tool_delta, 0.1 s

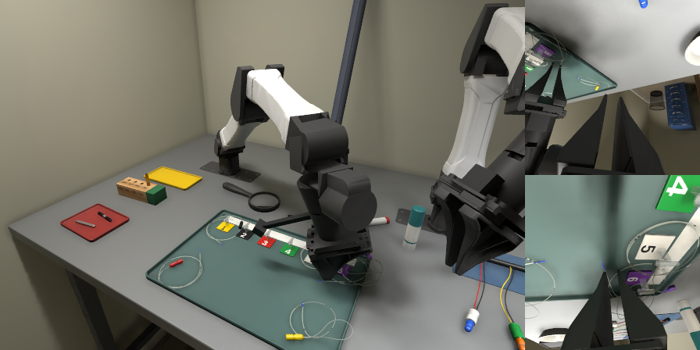R 111 406 402, 38 92 -3, 18 -4 98, 13. L 265 297 308, -57 81 -13, 21 -2 -98, 14. Camera 422, 0 46 89, 100 1 0

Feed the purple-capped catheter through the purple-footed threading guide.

R499497502501499500500 L500500500
